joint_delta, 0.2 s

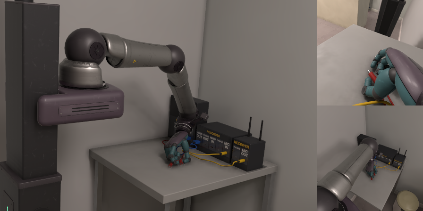R joints -7 96 24 42 143 -96 33, 506 52 -1, -6 -45 -89, -99 -9 11, 15, tips 18 26 106, 18 68 108, 6 43 74, -10 40 66, -21 40 59. Torso joints 829. Base. Camera -484 -1042 556, 60 77 -22, 79 -60 7

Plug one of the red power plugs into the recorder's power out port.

R483513500470498487501501t499499500m500500500r500500499l500500500 B500500500
